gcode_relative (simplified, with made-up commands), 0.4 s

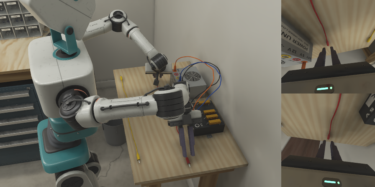R 433 -350 48, -12 -63 -77, 98 -18 0, 21. L 525 175 47, 25 59 -77, -93 38 0, 21. Base. Camera 20 -934 954, 26 71 -65, 94 -35 -1

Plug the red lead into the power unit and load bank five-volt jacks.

T1 G91 G1 X0.0 Y0.0 Z-13.0 A0.0 B0.0 C0.0 S23.6
T2 G91 G1 X0.1 Y0.1 Z-13.0 A0.0 B0.0 C0.0 S23.6
